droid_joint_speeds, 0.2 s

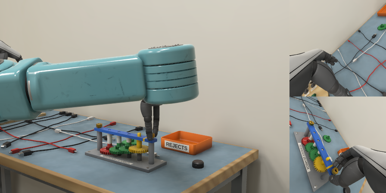R joints 117 65 -104 115 80 -53 27, 530 -244 97, 0 0 -100, 88 47 0, 23, tips 15 28 124, 24 66 125, 7 66 125. L joints 80 63 -33 129 73 -105 52, 459 292 206, 0 0 -100, -100 0 0, 96, tips 15 12 123, 21 -106 124, 4 -106 125. Torso joints 221. Base. Camera -269 -860 375, 77 61 -17, 62 -78 -1

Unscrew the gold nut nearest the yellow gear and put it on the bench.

[0.00, -0.28, 0.03, 0.42, -1.12, -1.02, 2.57, 0.76, 0.000, 0.000, 0.000, 0.000, 0.000, 0.000, 0.000, 0.000, 0.000, 0.00, 0.00, 0.00, 0.00, 0.00, 0.00, 0.00, 0.00, 0.000, 0.000, 0.000, 0.000, 0.000, 0.000, 0.000, 0.000, 0.000, 0.000, 0.000, 0.000, 0.00]
